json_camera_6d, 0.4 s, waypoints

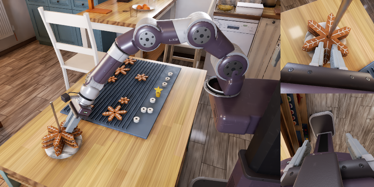R 629 -127 892, -1 81 59, 99 8 -11, 94. L -290 135 846, -53 82 20, -53 -51 68, 21. Base. Camera 693, 1 -81 -59
{"right": {"position": [0.629, -0.127, 0.892], "rotation": [0.137, -0.582, 0.801, 0.991, 0.085, -0.108], "gripper": 0.094}, "left": {"position": [-0.290, 0.135, 0.846], "rotation": [-0.660, -0.251, -0.708, -0.530, -0.512, 0.676], "gripper": 0.021}, "base": [0.000, 0.000, 0.000]}

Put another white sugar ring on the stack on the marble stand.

{"right": {"position": [0.629, -0.127, 0.892], "rotation": [0.137, -0.582, 0.801, 0.991, 0.086, -0.107], "gripper": 0.094}, "left": {"position": [-0.290, 0.134, 0.846], "rotation": [-0.659, -0.252, -0.709, -0.530, -0.513, 0.675], "gripper": 0.036}, "base": [0.000, 0.000, 0.000]}
